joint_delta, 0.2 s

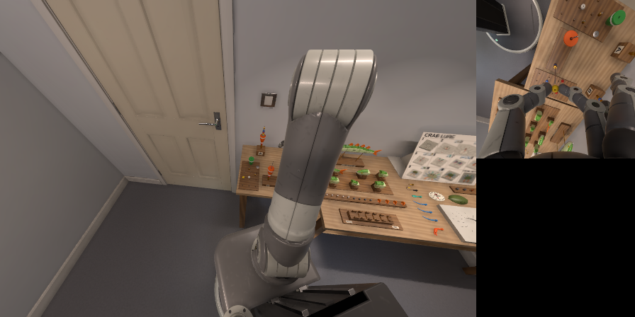R joints 19 18 -22 116 -6 57 -58, 426 -290 240, 0 0 -100, 100 -6 0, 10, tips 0 -19 176, 30 106 171, 0 15 178, -30 105 171. Torso joints 826. Camera 13 134 871, 61 -18 -77, -29 -96 0

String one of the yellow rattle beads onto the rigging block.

R501506501502504489502490t500504498i500500500m500494497r500500500
